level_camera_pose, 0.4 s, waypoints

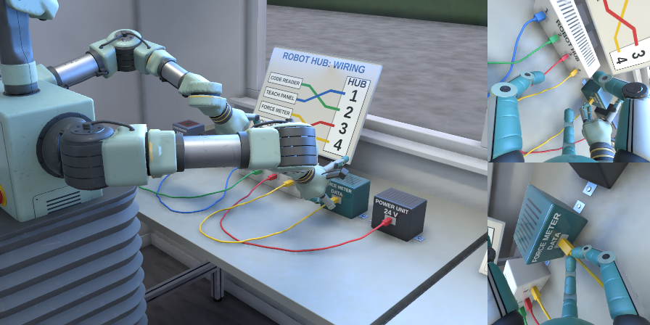R 233 635 1333, 52 70 50, -49 72 -49, 78, tips 0 -117 122, 9 9 144, -8 9 144. L 20 512 1413, 48 73 48, 53 -68 51, 84, tips 0 50 147, 43 -25 146, -43 -25 146. Base. Camera 692, 0 37 93, 100 0 0
R558659583552570550451572451078t500500500i500500500m500500500 L505628603548573548553432551084t500500500i500500500m500500500 B500500500

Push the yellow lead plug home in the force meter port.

R559659584552569550451573452063t500501500i488493492m513492492 L505628603548574548553432551084t500499500
